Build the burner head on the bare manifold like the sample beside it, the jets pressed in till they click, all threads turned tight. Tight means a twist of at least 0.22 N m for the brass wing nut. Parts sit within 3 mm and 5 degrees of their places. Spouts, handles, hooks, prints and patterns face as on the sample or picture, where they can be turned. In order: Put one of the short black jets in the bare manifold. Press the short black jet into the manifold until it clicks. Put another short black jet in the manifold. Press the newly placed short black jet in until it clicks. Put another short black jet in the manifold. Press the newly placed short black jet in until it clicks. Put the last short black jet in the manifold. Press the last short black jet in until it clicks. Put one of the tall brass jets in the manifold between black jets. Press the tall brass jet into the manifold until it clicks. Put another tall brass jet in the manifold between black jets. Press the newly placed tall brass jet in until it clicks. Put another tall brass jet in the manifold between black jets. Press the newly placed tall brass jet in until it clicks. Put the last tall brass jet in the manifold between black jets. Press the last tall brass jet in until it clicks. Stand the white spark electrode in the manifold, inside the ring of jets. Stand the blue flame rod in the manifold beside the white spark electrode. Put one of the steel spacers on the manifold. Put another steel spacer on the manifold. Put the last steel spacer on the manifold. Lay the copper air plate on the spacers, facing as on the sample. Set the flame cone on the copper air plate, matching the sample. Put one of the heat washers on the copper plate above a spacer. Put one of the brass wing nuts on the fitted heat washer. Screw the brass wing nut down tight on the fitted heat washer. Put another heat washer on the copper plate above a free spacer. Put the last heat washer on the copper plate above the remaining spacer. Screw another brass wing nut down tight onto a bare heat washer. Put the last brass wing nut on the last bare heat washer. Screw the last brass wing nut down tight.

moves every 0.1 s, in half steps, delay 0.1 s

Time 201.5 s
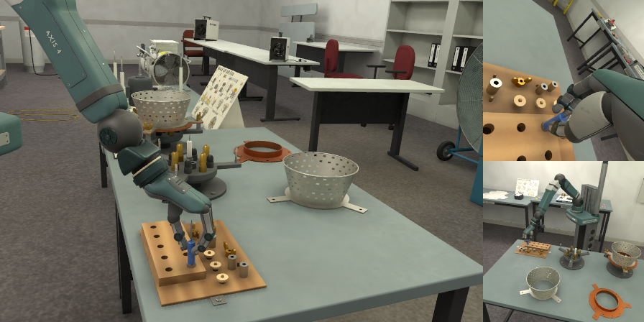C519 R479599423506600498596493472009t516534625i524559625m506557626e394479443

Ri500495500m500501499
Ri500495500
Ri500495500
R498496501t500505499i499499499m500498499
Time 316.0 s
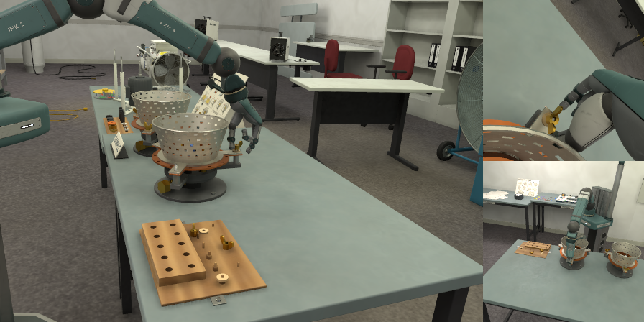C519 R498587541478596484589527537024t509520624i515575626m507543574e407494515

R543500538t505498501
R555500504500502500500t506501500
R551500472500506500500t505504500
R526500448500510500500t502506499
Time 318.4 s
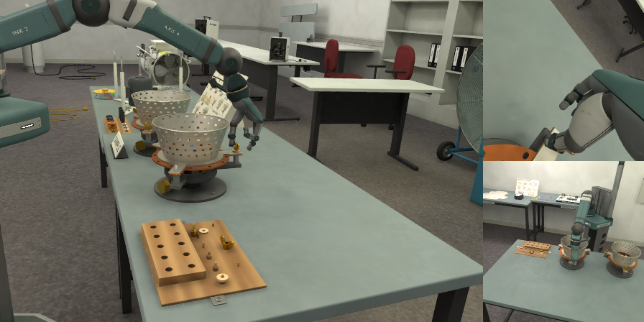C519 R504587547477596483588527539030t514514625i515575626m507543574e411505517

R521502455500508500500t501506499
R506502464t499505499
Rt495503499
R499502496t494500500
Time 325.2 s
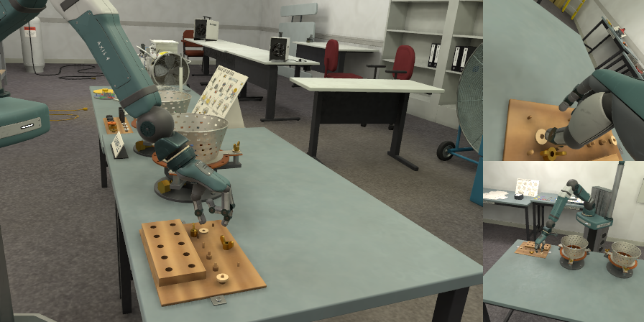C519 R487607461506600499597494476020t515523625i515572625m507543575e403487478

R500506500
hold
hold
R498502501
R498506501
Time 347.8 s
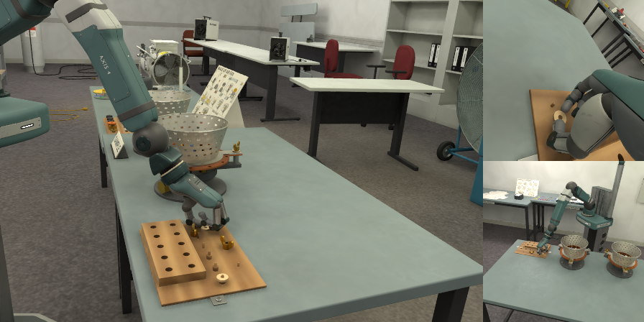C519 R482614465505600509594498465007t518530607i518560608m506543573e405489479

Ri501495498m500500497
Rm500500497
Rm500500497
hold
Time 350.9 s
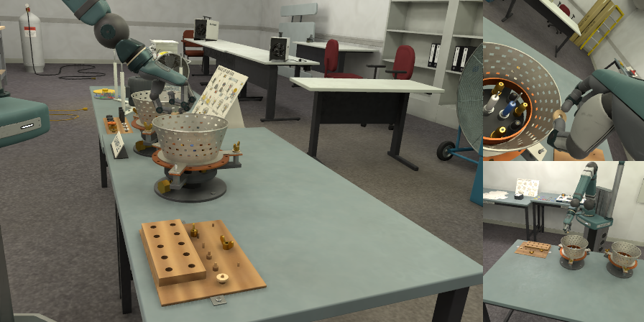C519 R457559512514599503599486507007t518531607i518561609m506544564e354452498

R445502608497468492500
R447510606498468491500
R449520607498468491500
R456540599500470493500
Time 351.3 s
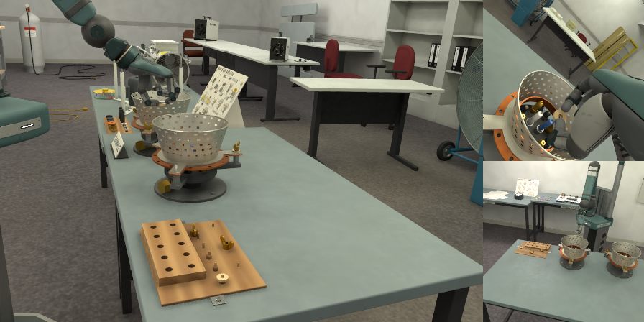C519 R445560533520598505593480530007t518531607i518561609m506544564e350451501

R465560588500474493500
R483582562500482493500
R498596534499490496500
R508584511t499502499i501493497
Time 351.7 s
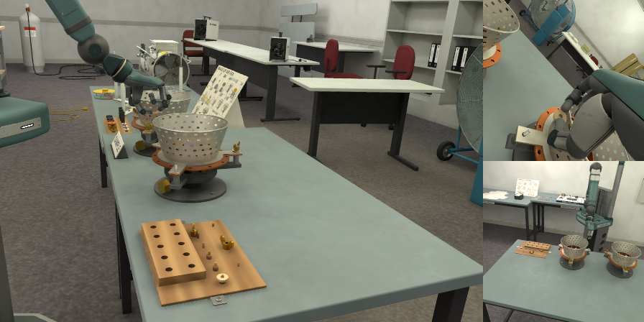C519 R440573547524597507586476545007t518531607i518561609m506544564e364456509

R509560498502502499500
R504532495
hold
hold
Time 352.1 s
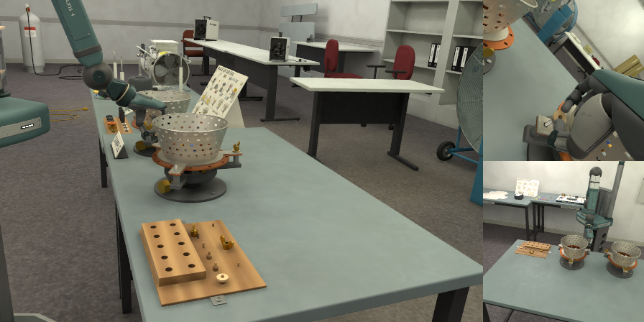C519 R442584548525597507586475544007t518530608i518560609m506544564e372460513

R500500500
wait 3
R500502500500500503500
R500504503499500508500
R501506504499500508500
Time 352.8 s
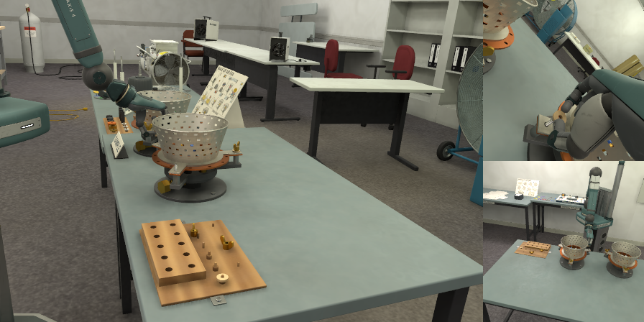C519 R442585548523597507586476544007t518530608i518560609m506544564e372460513

R500506503
R497508500
R499508498
R502506499500500500500
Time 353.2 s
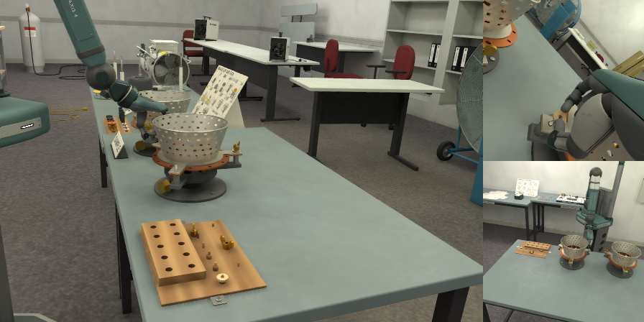C519 R441586548520598506587479544007t518530608i518560609m506544564e373461513

R504504499
R503504500499498498500
R500504500498496494500
R497506500497494490500
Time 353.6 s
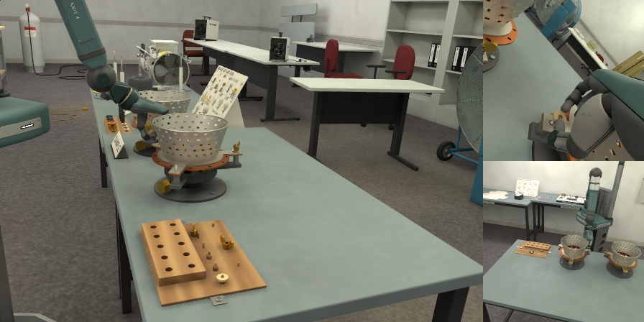C519 R442587548522597506587478545007t518530608i518560609m506544564e375462514

R497508500496492488500
R497510500497494490500
R497510500
R497510500
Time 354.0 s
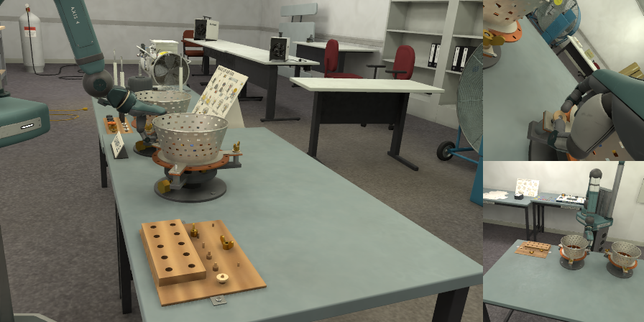C519 R442589548529596505583473549007t517531607i518560609m506544564e377464515

hold
hold
hold
Rt500501499i501497498
Rt501500500i500499500
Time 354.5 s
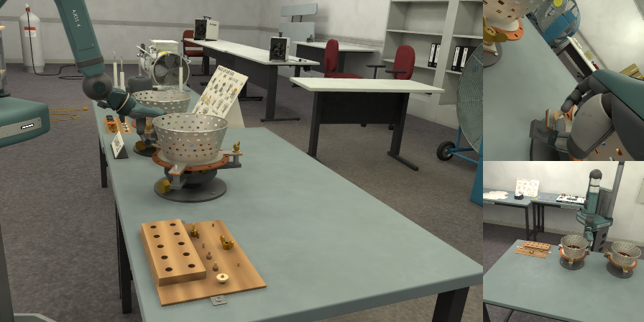C519 R442590548529596505583473549007t517531607i518560609m506544564e377464515

Rt500498500i500502500
Rt499495501i499504499
Rt499492500i499511499m500500502
Rt500495500i499508499m500499506
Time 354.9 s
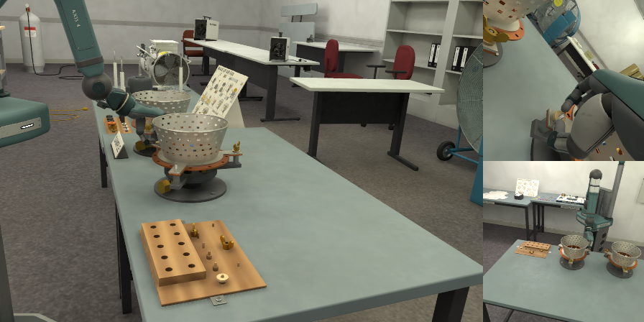C519 R442590548529596505583473549012t517527608i518563609m506544564e377464515

Rt500498499m500499507
Ri500500499m500500506
Rm500500504
hold
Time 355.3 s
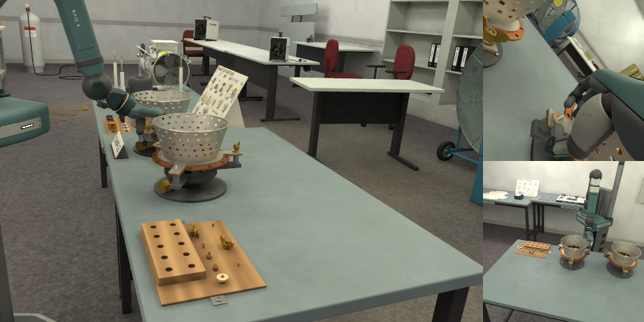C519 R442590548529596505583473549018t517524607i517570608m506544572e377464515

R500498500
R498496501m500500501
R497490502
R494478505500498500500
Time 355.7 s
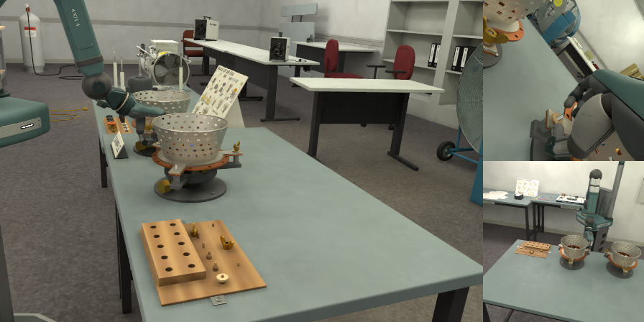C519 R442589548529596505583473549018t517524607i517570607m506543574e376463515

R490460507
R486440511500496500500
R485436506
R490446497498500501500
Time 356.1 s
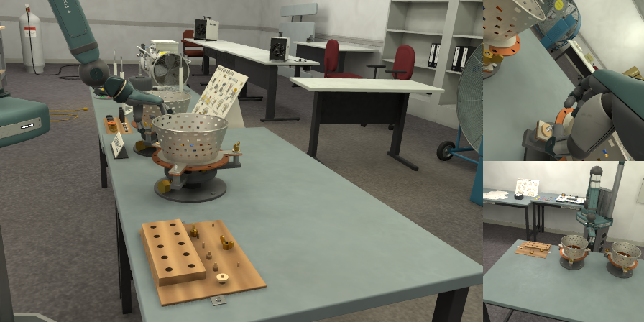C519 R439578550529596506581473551018t517524607i517570607m506543574e365457511

R497466492
hold
hold
hold
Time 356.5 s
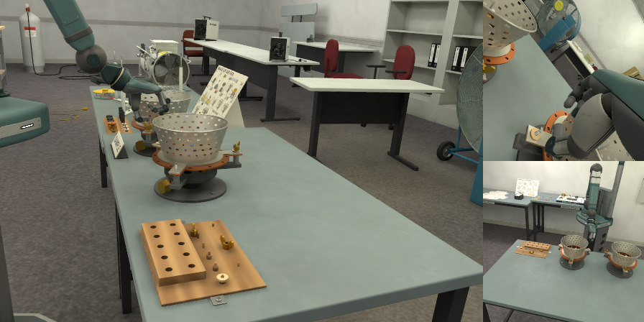C519 R439573549528596505582473551018t517524607i517570607m506543574e361455508

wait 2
Rt501498504i499504506
Rt501489513i498514515
Rt500476517i498527516
Rt499469511i500529508
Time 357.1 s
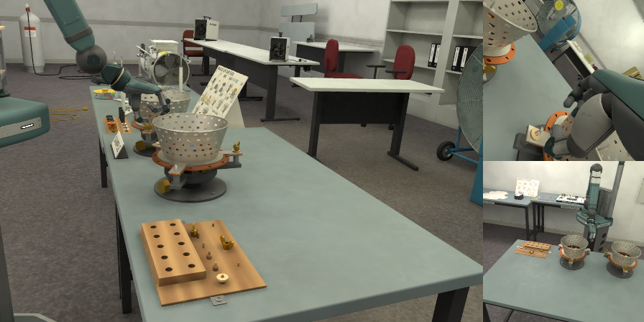C519 R439573549528596505582473551030t518517616i515580620m506543574e361455508

hold
Rt498488499i501508499
Rt498495499
hold
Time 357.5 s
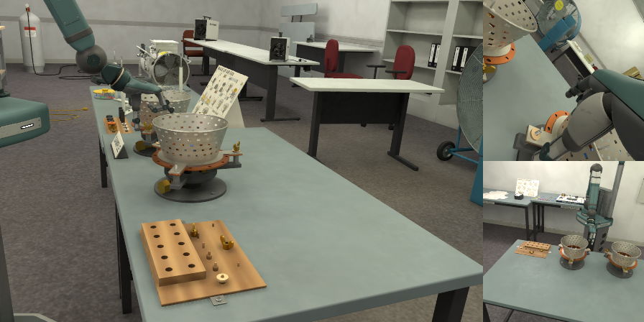C519 R439573549528596505582473551070t516490624i515606624m506543574e361455508

hold
R496476501t500511501i499490501
R492454499i500489501
R497442475501506502500t500514501i500486501
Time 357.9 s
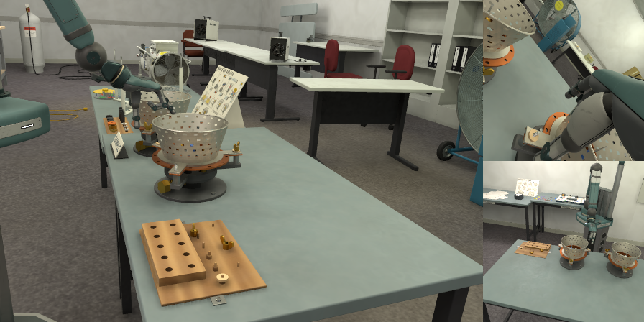C519 R438569549528596505582473551058t515497624i515597625m506543574e356453506

R509446448501514504500t500512500i500487500
R525462422499522506500t500512500i500487500
R536478404499528506500t500512500i500488500
R542492395500530507500t500511500i500488500
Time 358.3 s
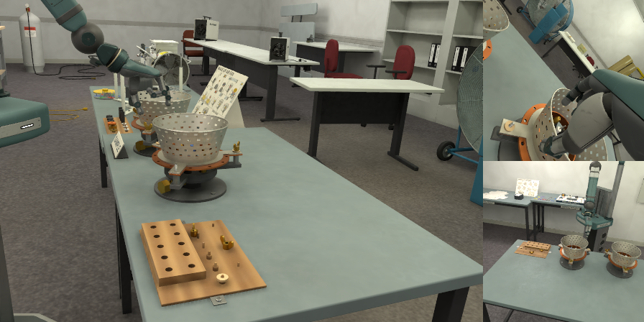C519 R442560534525597502589476538036t515511625i515581625m506543574e348451500

R545500392500530507500t500510500i500488500
R547508391499530506500t500509500i500489500
R547512388501530504500t500509500i500495500
R547514388501528504500t500499500i500499500
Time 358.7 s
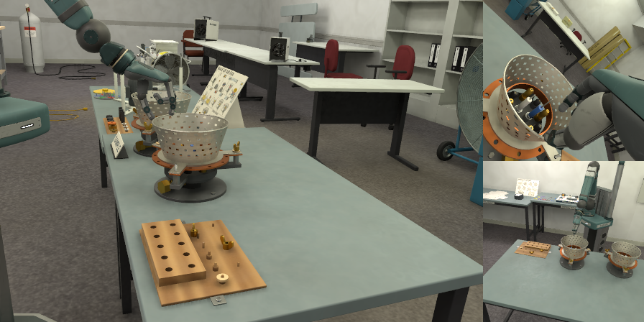C519 R451561513520598498596481518018t515523625i515568625m506543574e353452498

R547516388501528504500t501504499i501494499m500500499
R547518391501526504500t500504500i500498500m500501500
R545520390501526504500t500505499i500497499m500500499
R545522390501524504500t500507499i500496499m500500497
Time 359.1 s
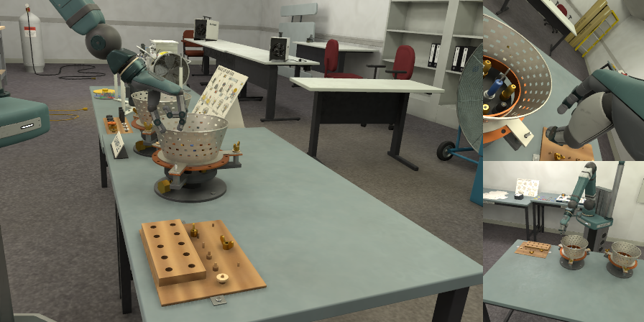C519 R461565491516599496599484498013t515527624i516565625m506544574e362454494

R545522390501524504500t500501500i500499500m500500501
R545522390501522504500t500504499i500497499m500500499
R547524391501522504500t500498501i499503501m500500502
R545526392502520503500
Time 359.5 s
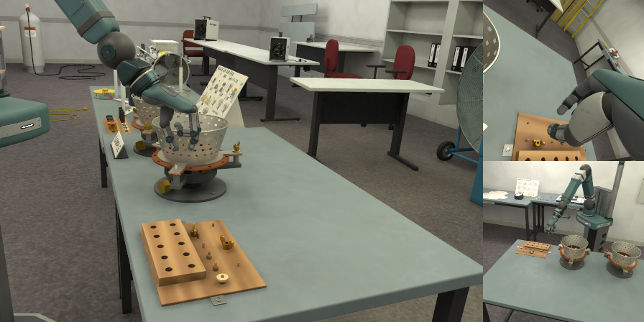C519 R470569469511599495598488482008t515530624i516563624m506543573e373460487

R543530394502520503500
R543532394502518503500
R543534394502518503500
R545536395502516503500
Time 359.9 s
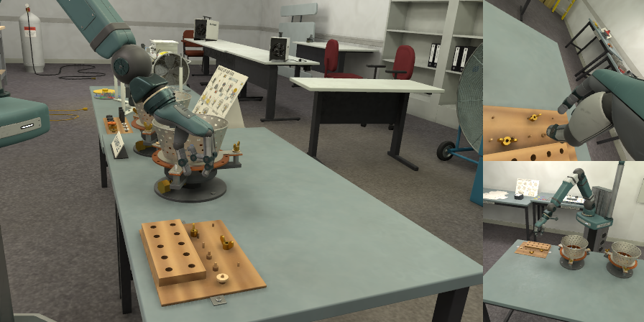C519 R480576447507600496594492468012t515528625i515566625m506543574e385468478

R542542399502516503500
R540548403502514503500
R539556404501514502500
R534568415501512502500
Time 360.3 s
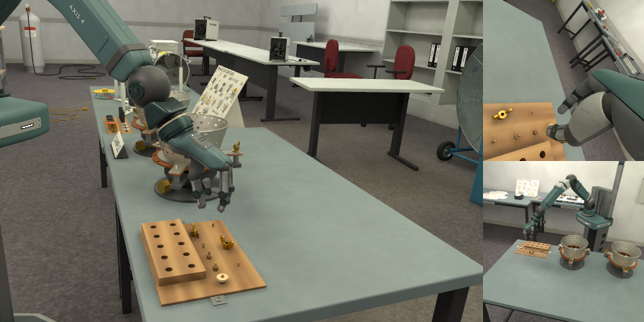C519 R489585427504600498591496458012t515528625i515566625m506543574e395482467

R529576429501510502500
R520570453
R509558476
R501534492499502498500
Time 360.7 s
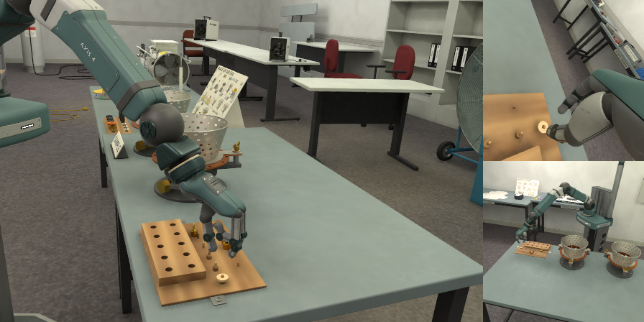C519 R493600417502600499589497454012t515528625i515566625m506543574e402495460

hold
hold
hold
R502520499
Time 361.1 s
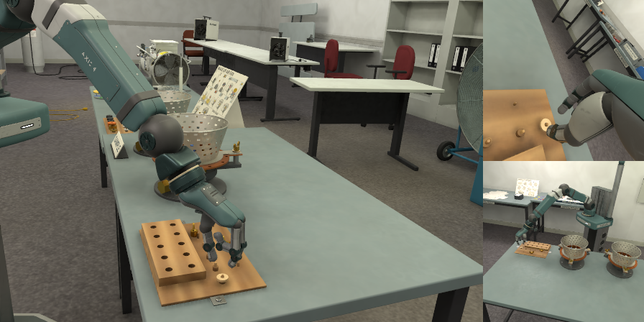C519 R493601417503600499588497453012t515528625i515566625m506543574e402496460

R502538499
R500542500
R500534500
R500518500
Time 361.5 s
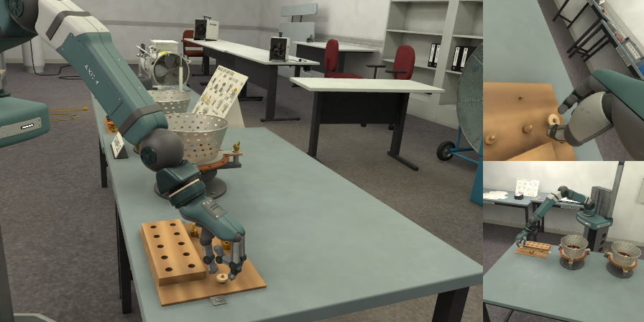C519 R493609416503600499588497453012t515528625i515566625m506543574e404501459

R500508500
hold
hold
Rt500506500i500495500
hold
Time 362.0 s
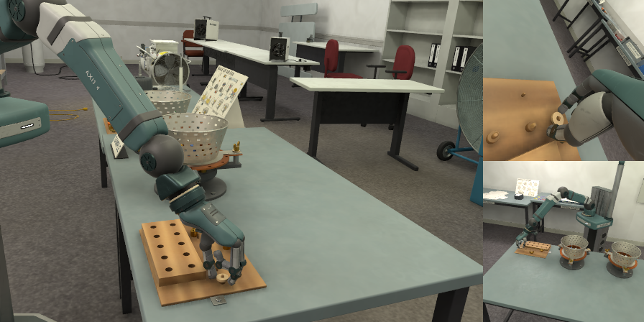C519 R493610416503600499588497453012t515528625i515566625m506543574e404502459

Rt500506500i501494500
Rt500503499i500496499
Rt501508497i501492497m500500498
Rt501512496i502489496m500500497
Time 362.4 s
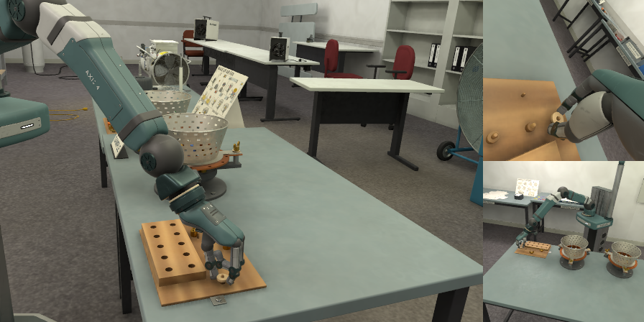C519 R493610416503600499588497453007t515531625i515563626m506543574e404502459

Rt502513496i502489496m500500497
Rm500500497
Rm500500497
Rm500500497
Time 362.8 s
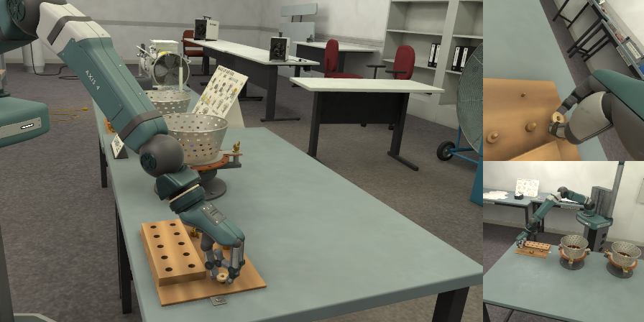C519 R493610416503600499588497453006t515532624i516562625m507544570e404502459

R500496500m500500497
R500474503
R497452510501498502500m500500497
R487436532501496502500
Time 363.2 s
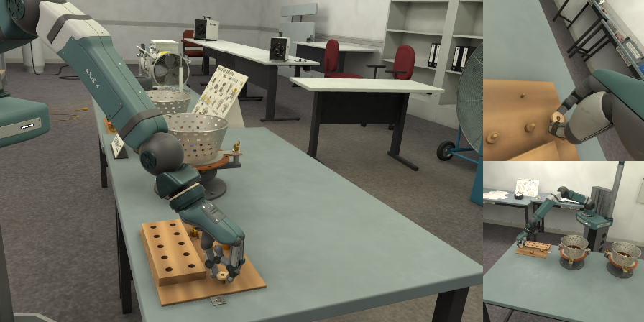C519 R493606417503600499589497454006t515532624i516562625m507544567e403498460

R477430559501492504500m500500497
R468438581502490506500
R462452593503488508500
R461466598504486509500m500501499
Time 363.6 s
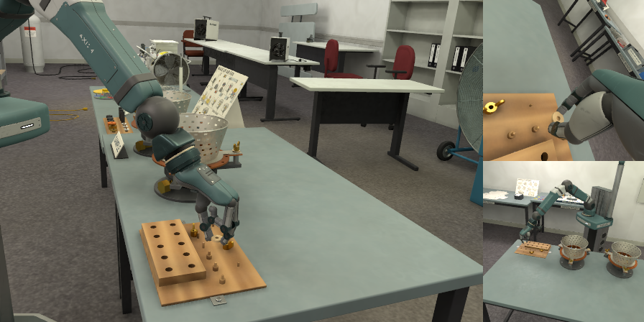C519 R488593430500600500591500459006t515532624i516562625m507544564e396483468

R461474603504486509500
R461480606504484509500
R459484607502482509500
R459488607502482509500
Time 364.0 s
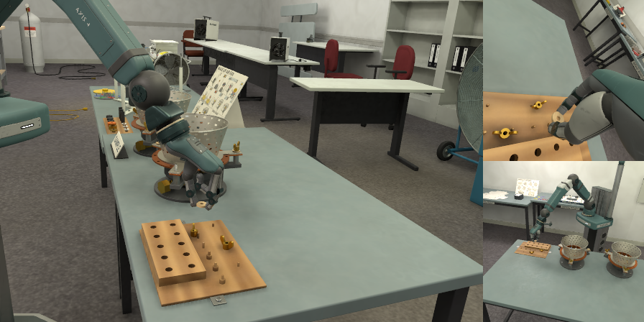C519 R479587451494600501595506470006t515532624i516562625m507545563e390473478

R461488608503482508500
R461488608503482510500
R462488607503480510500
R462488607502478509500
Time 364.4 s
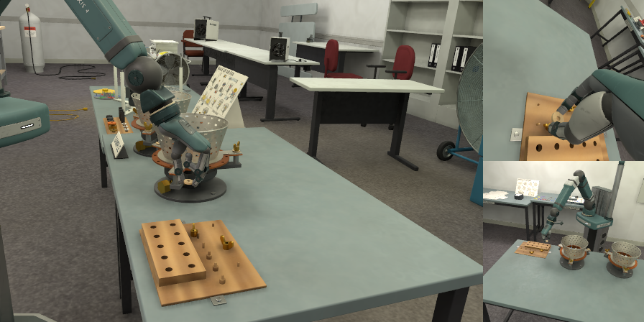C519 R470585474488599501598512483006t515532624i516562625m507545563e385466487

R463490604502480509500
R470492587500484507500
R477494564501488504500
R489496536500492503500
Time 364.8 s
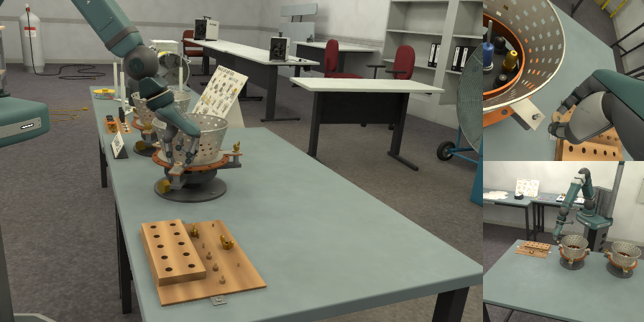C519 R462583492483599499599517497006t515532624i516562625m507545563e380463493

hold
hold
hold
hold
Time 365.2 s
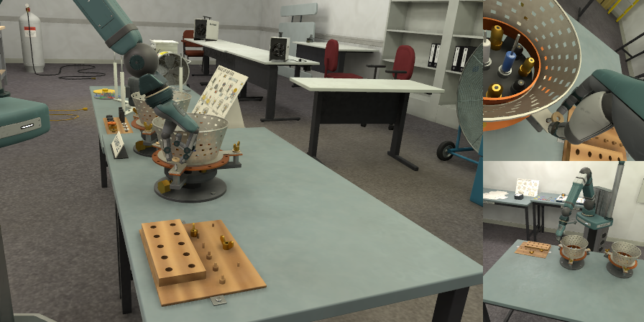C519 R461582495482598499598518499006t515532624i516562625m507545563e380463494

hold
hold
R500502500501504502500
R500508500504508502500
R501510502504506502500
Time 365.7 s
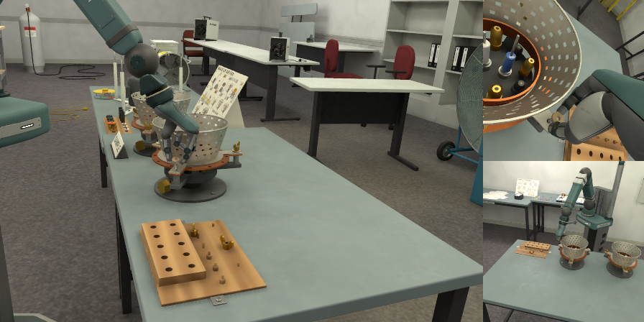C519 R461583495481598501598519497006t515532624i516562625m507545563e381463494

R503506500
R502504499
R500508500
R498508501t503512497
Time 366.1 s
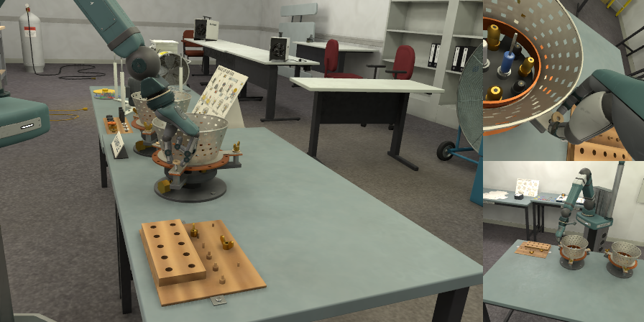C519 R461585496481598502598519496006t515532624i516562625m507545563e382464494

R497504500
R496502498500500497500
R496504501500500493500
R496506501499500488500
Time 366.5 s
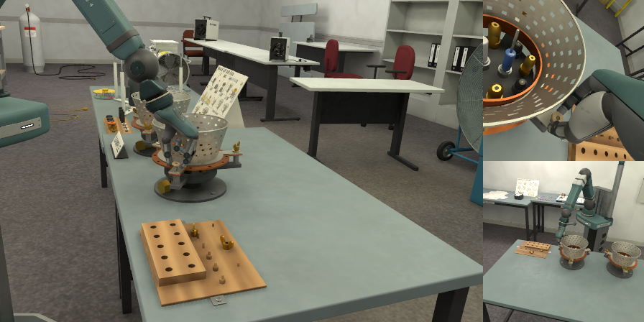C519 R461586496483599501598517496006t517533624i516562625m507545563e382464494

R497506500499500488500
R497504500500500490500
hold
hold
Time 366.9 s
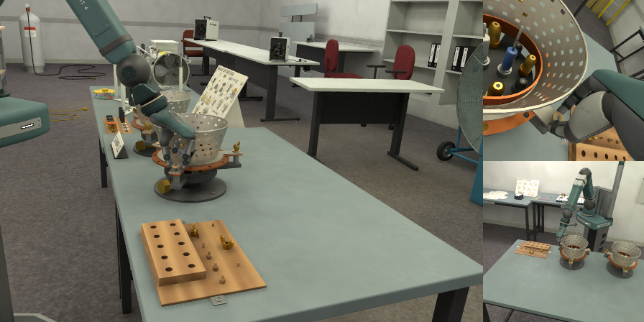C519 R461587496490599501599510496006t517533624i516562625m507545563e381464494

hold
R503494500500500507500
R504488499501500512500
R503482500501500512500t500511497
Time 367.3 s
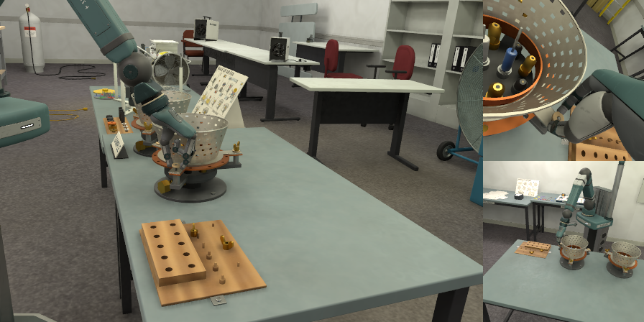C519 R461586496486599501599514496006t517533624i516562625m507545563e381464494

R502478499500500510500
R502486499500500507500
hold
R500500500
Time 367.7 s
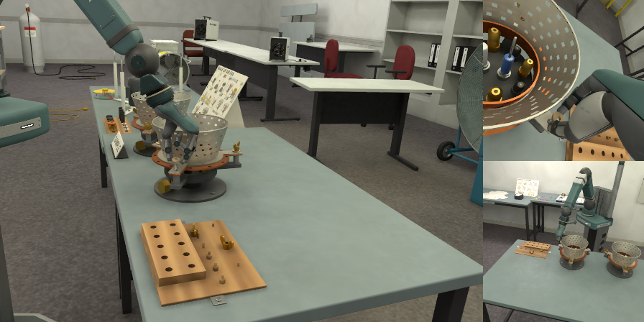C519 R461583496481598502598519496006t517533624i516562625m507545563e381463494

hold
hold
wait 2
R500502500500496503500
R501506502496488508500
